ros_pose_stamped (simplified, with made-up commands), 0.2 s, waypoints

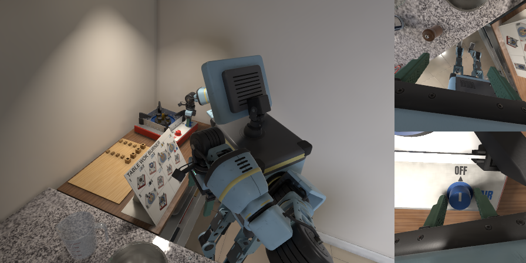R -21 -741 969, 0 0 -100, -57 -82 0, 51. L 326 165 1286, 0 0 -100, 0 -100 0, 110. Base. Camera 565 571 1825, -38 -75 -54, -91 39 10
right_pose: {position: {x: -0.0208, y: -0.7409, z: 0.9688}, orientation: {x: 0.954, y: -0.300, z: 0.002, w: 0.001}}
right_gripper: {position: 0.0511}
left_pose: {position: {x: 0.3261, y: 0.1651, z: 1.2865}, orientation: {x: 1.000, y: 0.000, z: 0.000, w: 0.001}}
left_gripper: {position: 0.1100}
base: {forward: 0.0000, left: 0.0000, turn_left: 0.000}

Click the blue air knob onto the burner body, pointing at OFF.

right_pose: {position: {x: -0.0208, y: -0.7410, z: 0.9708}, orientation: {x: 0.954, y: -0.300, z: 0.002, w: -0.001}}
left_pose: {position: {x: 0.3262, y: 0.1650, z: 1.2862}, orientation: {x: 1.000, y: 0.000, z: 0.000, w: 0.001}}
base: {forward: -0.0003, left: 0.0000, turn_left: 0.000}
